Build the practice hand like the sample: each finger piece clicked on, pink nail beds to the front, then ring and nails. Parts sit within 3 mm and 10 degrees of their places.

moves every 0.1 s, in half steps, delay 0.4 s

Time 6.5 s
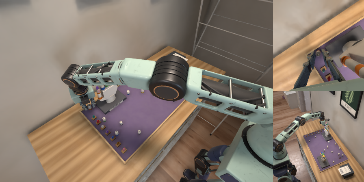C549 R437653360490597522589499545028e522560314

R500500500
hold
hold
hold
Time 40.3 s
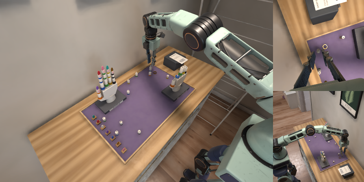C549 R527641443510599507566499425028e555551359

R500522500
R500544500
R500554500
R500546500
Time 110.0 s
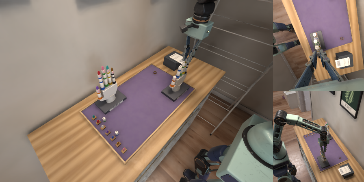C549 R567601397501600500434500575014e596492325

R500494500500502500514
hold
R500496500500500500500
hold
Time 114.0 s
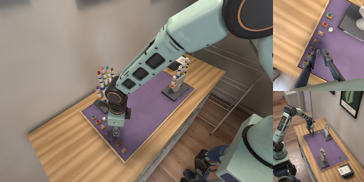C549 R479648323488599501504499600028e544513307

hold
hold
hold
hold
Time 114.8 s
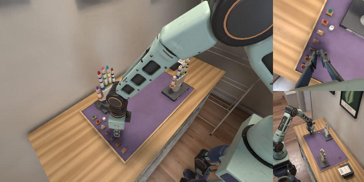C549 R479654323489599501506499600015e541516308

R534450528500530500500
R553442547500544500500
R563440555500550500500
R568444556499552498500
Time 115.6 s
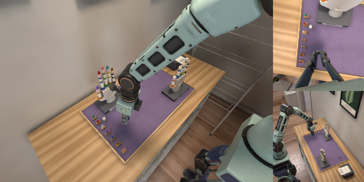C549 R492638333489599505542500591014e552505305

R569452561502550499500
R570450560500552500500
R569452558499552498500
R569452558501550497500
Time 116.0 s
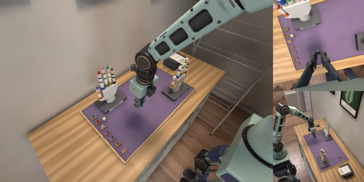C549 R507627346492599509574500567014e563497304

R569452561501552497500
R570452560502552499500
R571452562500552500500
R570452560500552500500
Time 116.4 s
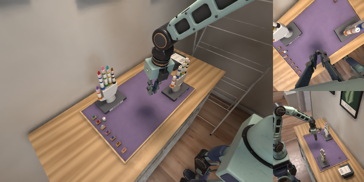C549 R523617359496599511594500534014e573492303

R570454560501552497500
R568454559501550497500
R564458557500546500500e501502506
R561466552500542500500
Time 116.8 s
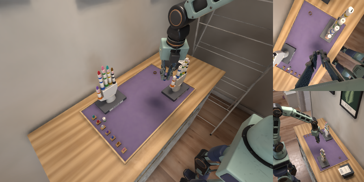C549 R538606372500599512600501495014e581489303

R543486535501530497500
R522502520501518497500
R507506507
R501502502
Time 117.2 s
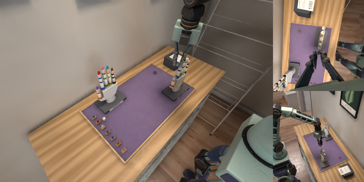C549 R553596384504599511591501458014e583489304

hold
hold
R500508500500502500500
R499516498503502501500
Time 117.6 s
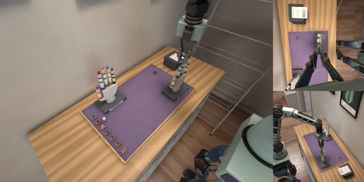C549 R558596388507599510585499448014e582490306

R499520498
R500518500500500500500
R501520502
R499522503
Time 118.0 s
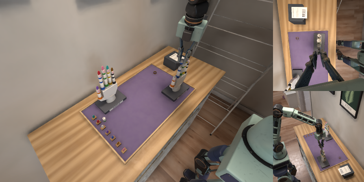C549 R558597388507599510585500447014e581490306

R500520500
R500526500
R500528500
R500528500
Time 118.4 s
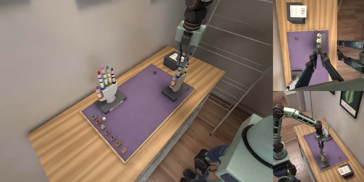C549 R558601388507599511585500447014e580491307

hold
hold
R500516500
R500508500
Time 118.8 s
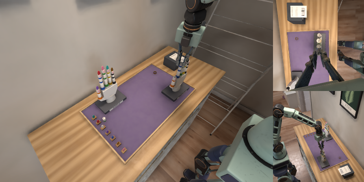C549 R558602388507599512585501447015e579491308

R499500498
R499494498
hold
R500492500
hold
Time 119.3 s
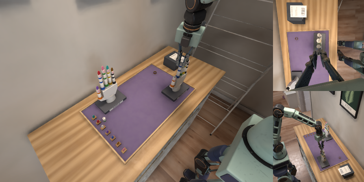C549 R558602388507599511585500447014e579491308

hold
R499492498500500500514
hold
hold
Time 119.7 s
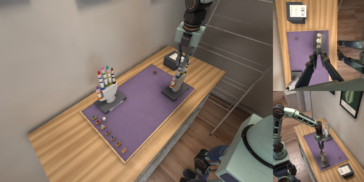C549 R558602388507599511585500447014e580491307

hold
R500494500
R499476498
R490470487
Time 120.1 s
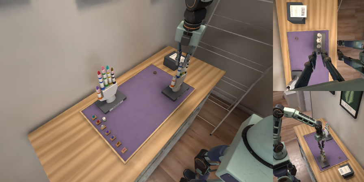C549 R558600388507599511585500447026e580490307

R474482469498502501500
R454504453
R440526441498502501500
R432538436498504501500
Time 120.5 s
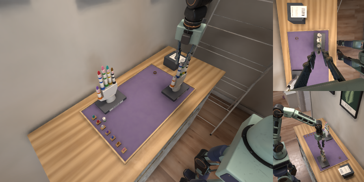C549 R557598388507599511585500447028e581490307

R427544435497504502500
R424544439
R422544443497502502500
R421544445497504502500
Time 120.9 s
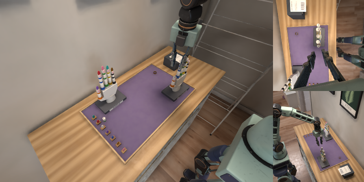C549 R548598379506599510584500446028e582489303

R421544448498504504500
R418544452498502504500
R419544456497502502500
R416546460497502502500
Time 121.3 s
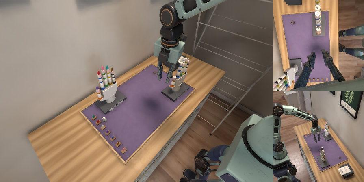C549 R532608365506600508583500444028e573492301

R413546462496502505500
R411544466496504505500e441546492
R408544470e438552491
R409544472498502504500
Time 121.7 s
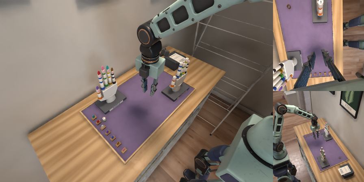C549 R514617355505600506582500442028e561498299

R410544476498504504500
R409544483498504504500
R406546485498502504500
R411544489498502504500
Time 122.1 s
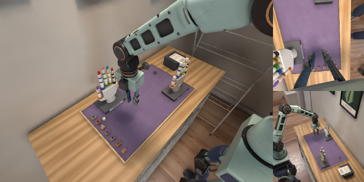C549 R494628347504600504580499440028e547509297

R416542491498502504500
R433540495
R464534499500502504500
R488522503
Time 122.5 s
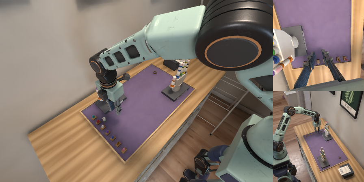C549 R474638343502600502579499438028e535523299

hold
hold
hold
hold
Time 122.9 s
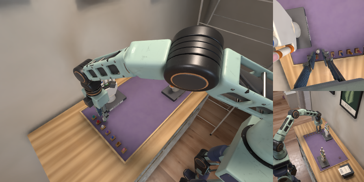C549 R460646341501600501578499437028e527537301

hold
R500514500
R500526500500502500500
R500530500
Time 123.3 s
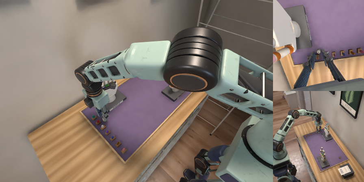C549 R459647342500600501578501437028e527537301

R500524500
R502516499
R500510500500500500472
hold
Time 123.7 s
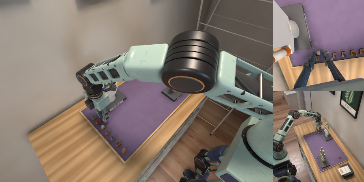C549 R459651342500600501577500437028e526539302

hold
hold
hold
hold
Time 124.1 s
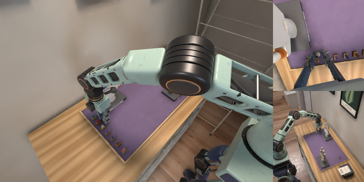C549 R459654342500600501577500437028e525541302

hold
hold
R502498499
R507484503500492500500
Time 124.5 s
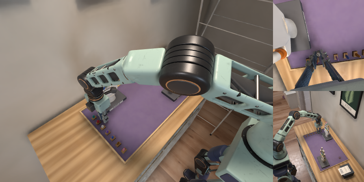C549 R459654342500600501577501437015e525541302

R514464508500482500500
R536448520500464500500
R558442530499448498500
R572442536499442498500
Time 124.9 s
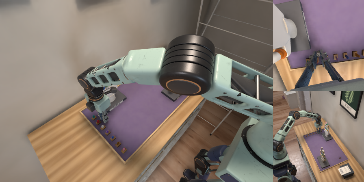C549 R460654342500600501578500437014e525541302

R575444538499440498500
R575446538501440497500
R576448540501440497500
R576450540499440498500
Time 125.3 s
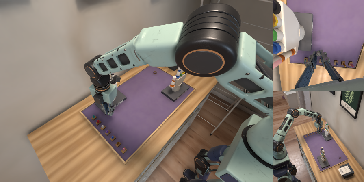C549 R469643346499600501593501464014e531529304

R578452541499440498500
R578452541501440497500
R576450540501440497500
R576450540499440498500
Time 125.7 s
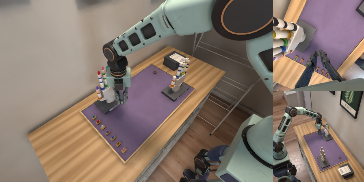C549 R486631355500600501600500509014e544514310

R579450540499440498500
R578452538499440498500
R576452540499440498500
R576450540502440499500
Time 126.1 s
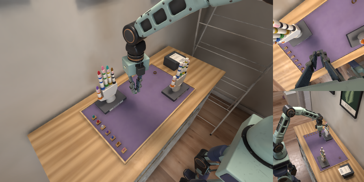C549 R503620363500600501586500552014e558504315

R579450540502438499500
R579450540499438498500
R576454540499440498500
R578454541499440498500
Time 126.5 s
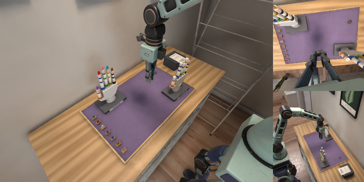C549 R520609372500600500554500584014e572497317

R578454538499440498500
R578456541502440499500
R579462543502440499500
R575480538499444498500
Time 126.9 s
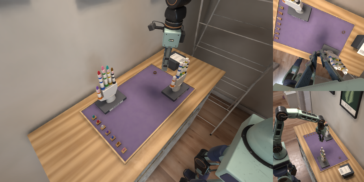C549 R538598381500600500511500599014e584492317

R566498534499450498500
R542518521502466499500
R517528508502480499500
R501520502
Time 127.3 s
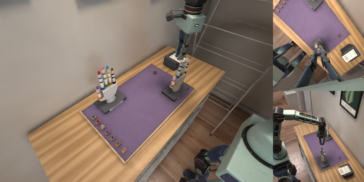C549 R555590389500600500466500594014e592490316

hold
hold
R502500499
R500502500
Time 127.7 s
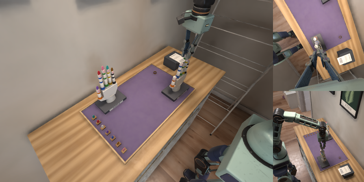C549 R563593393500600500446500584014e594490318

R501508502
R503516501
R502520499498502501500
R500518500
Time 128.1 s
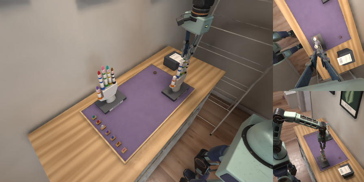C549 R563594393501600500446500584014e594490318

R500518500500500500500
R500520500
R500520500
R500524500
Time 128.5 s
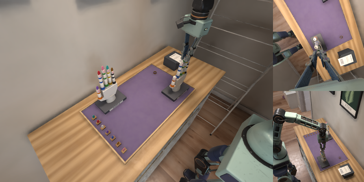C549 R563597393500600499446501584014e594491320

R500528500
hold
R500530500
hold
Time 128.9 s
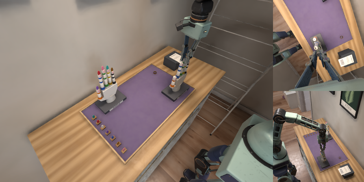C549 R563599393500600500446500584014e593491321

hold
R500520500
R500510500
R500502500
R500494500
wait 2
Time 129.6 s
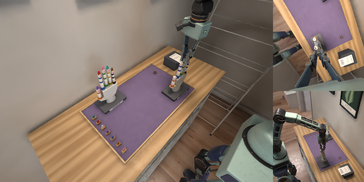C549 R563599393500600500446500584014e593491321

R500494500500500500514
hold
hold
hold
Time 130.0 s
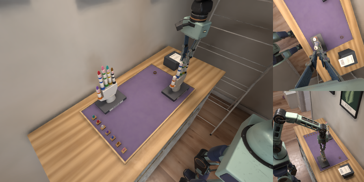C549 R563599393500600499446501584014e593491320

R500498500
R500482500
R498464501
R494456509500498500500
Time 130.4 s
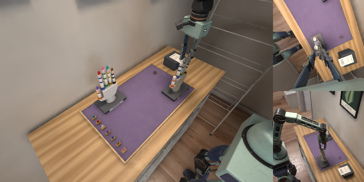C549 R563598393500600499446501584028e593491320

R488460522500496500500
R474488542500496500500e474514530
R463520558500496500505
R458552564500494500500
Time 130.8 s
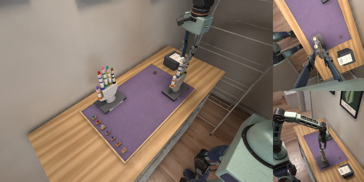C549 R563593394500600500446501584028e594490319

R461570562500494500500
R464580560503496501500
R465582557503496501500
R467584553503494501500
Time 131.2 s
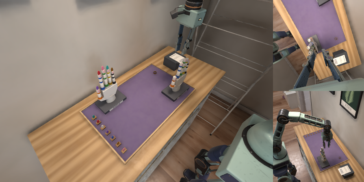C549 R557592404500600499443501582033e589493325

R467584553503494501500
R466586552501494502500
R468586551501494502500
R470588550503496501500
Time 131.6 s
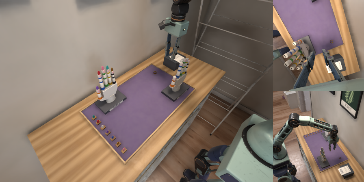C549 R549609416501600499440501580033e581505341

R470588550503496501500
R471586544503494501500
R475584539
R485564526502496503500
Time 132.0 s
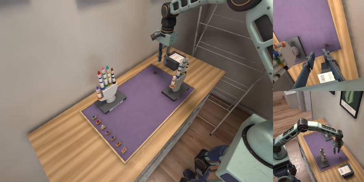C549 R542628428501600499436501577033e575520354

R495542510
R499520503503500501500
R500506500
hold
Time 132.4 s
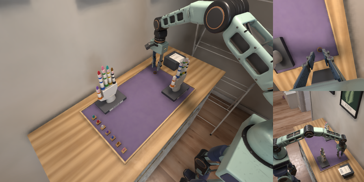C549 R536647437501600499434501575033e570539364

hold
hold
R500518500
R500534500
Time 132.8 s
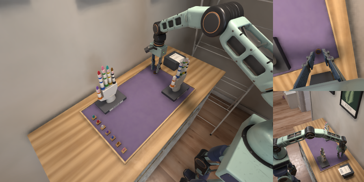C549 R536650437501600500433500575033e569543365

R500530500
R500514500
hold
hold
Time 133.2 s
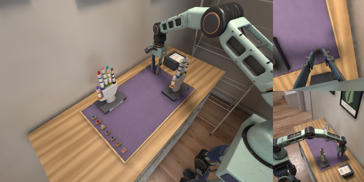C549 R536653437501600500433500575033e569544366

hold
R498500501500500500467
hold
hold
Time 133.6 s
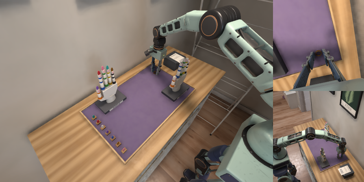C549 R536656437501600500433500575033e569546366

hold
hold
hold
R501490497
R504472495
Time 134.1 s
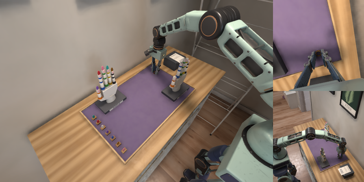C549 R536656438501600500433500575022e569546366

R510448486
R522428475
R531414462e518412461
R535410457
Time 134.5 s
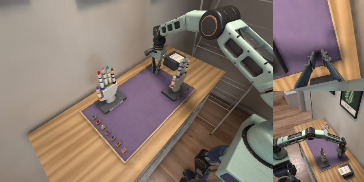C549 R536655437501600500433500575022e569545366

R534412456
R536414456
R536414456
R537414453
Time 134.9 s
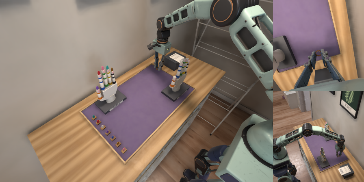C549 R540641432500600501433499575022e572530360

R537416453
R535416454
R537414453
R537416453
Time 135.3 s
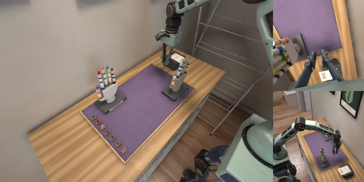C549 R548621422500600501434499575022e579513349

R538422455
R536434456
R536456456
R535488457
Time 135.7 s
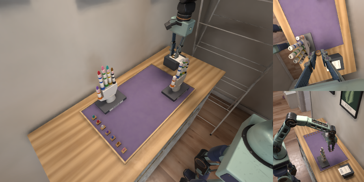C549 R556603412500600501434499575022e586500336

R527514467
R514528484
R504526495
R500514500
